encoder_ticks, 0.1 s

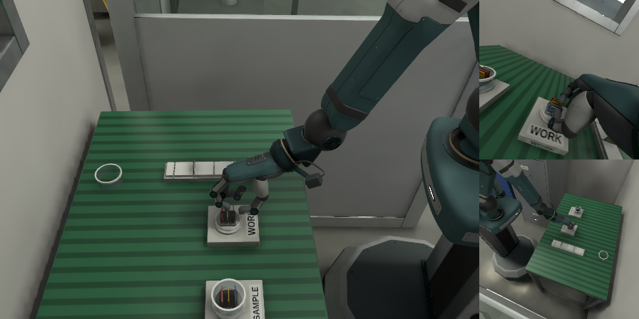R joints -21 21 131 -26 24, 543 214 49, 21 34 -92, 97 2 23, 6, tips 18 31 107, 19 62 108, 6 44 69. Torso joints 517. Base. Camera 455 721 713, 10 -70 -71, -99 -16 1
1810,2283,3543,1755,2321,6,18,31,107,19,62,108,6,44,69,517,0,0,2048

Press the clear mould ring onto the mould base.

1811,2282,3544,1756,2320,6,18,32,106,18,62,108,6,44,74,517,0,0,2048
